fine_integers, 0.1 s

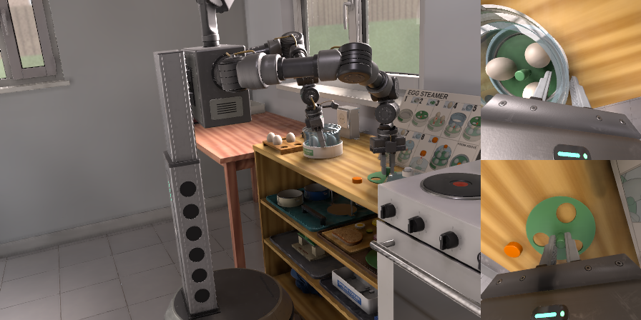R 553 -372 29, 0 0 -100, 97 -24 0, 16. L 463 -36 74, 23 0 -97, -43 -90 -10, 36. Base. Camera -300 -1758 557, 22 94 -27, 96 -26 -9
55318,-37195,2860,24704,19370,-53,1643,46324,-3593,7383,-29959,6932,-3432,3617,0,0,0

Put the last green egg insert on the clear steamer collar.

55267,-37143,3734,24719,19381,-57,1276,46272,-3541,8265,-29956,6931,-3434,3617,0,0,-2
